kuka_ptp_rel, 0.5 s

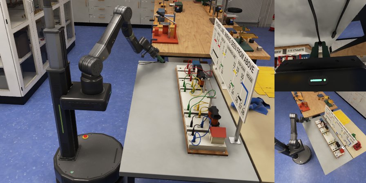R joints -58 57 83 -80 38 -56, 539 495 42, 74 4 -67, -3 100 3, 10. Torso joints 425. Base. Camera 452 -1514 854, -5 87 -49, 100 7 2

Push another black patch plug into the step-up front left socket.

PTP_REL {A1 -5.70, A2 -14.91, A3 2.48, A4 19.72, A5 2.56, A6 10.18}
GRIP(0.0)
